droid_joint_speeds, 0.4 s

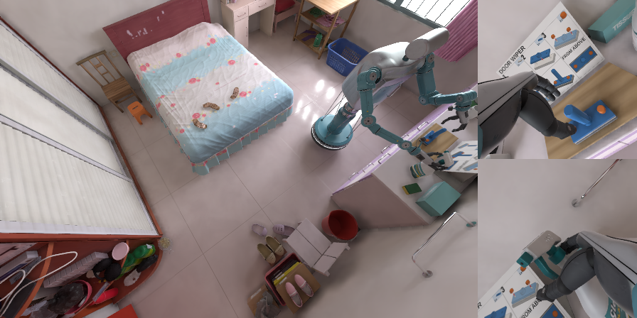R joints 61 12 -45 56 -5 -4 135, 767 -53 1004, 48 88 0, 88 -48 1, 84, tips 15 -3 124, 21 97 126, 4 96 125. L joints 54 14 -18 107 8 -114 33, 572 217 986, 1 -2 -100, -96 -28 0, 65, tips 15 -7 124, 21 -87 125, 4 -86 126. Torso joints 266. Base. Camera 758 -1418 2123, -39 10 -91, 34 94 -4

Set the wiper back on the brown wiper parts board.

[-0.18, 0.53, -0.08, 0.63, 0.17, -0.13, 0.11, 0.12, 0.000, 0.000, 0.000, 0.000, 0.000, 0.000, 0.000, 0.000, 0.000, -0.13, 0.58, 0.35, 0.37, 1.22, 0.12, 0.24, 0.33, 0.000, 0.000, 0.000, 0.000, 0.000, 0.000, 0.000, 0.000, 0.000, -0.002, 0.000, 0.000, 0.000]
